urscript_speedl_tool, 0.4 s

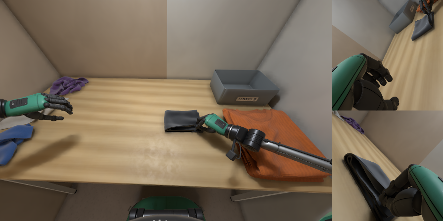R 161 462 316, -39 83 39, -59 -55 59, 0, tips 14 45 123, 22 47 125, 3 51 126, -13 47 122, -28 49 110. L -413 342 294, 27 89 36, -81 42 -41, 31, tips 15 -24 124, 21 -69 125, 4 -69 125, -13 -70 122, -28 -72 109. Base. Head 0 40. Camera 497, 0 73 68, 100 0 0

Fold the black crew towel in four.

speedl(in_tool([0.000, -0.002, -0.008, 0.00, 0.00, 0.00]), a=5) # right
rq_move(255) # right
set_thumb([-0.003, -0.026, 0.023]) # right
set_index([0.005, 0.025, 0.017]) # right
set_middle([-0.001, 0.015, 0.007]) # right
set_ring([0.000, 0.013, 0.002]) # right
set_little([-0.003, 0.010, 0.000]) # right
speedl(in_tool([0.000, 0.000, 0.000, 0.00, 0.00, 0.00]), a=5) # left
rq_move(173) # left
set_thumb([0.000, 0.000, 0.000]) # left
set_index([0.000, 0.000, 0.000]) # left
set_middle([0.000, 0.000, 0.000]) # left
set_ring([0.000, 0.000, 0.000]) # left
set_little([0.000, 0.000, 0.000]) # left
set_base([0.000, 0.000, 0.000])
set_head([0.00, 0.00])
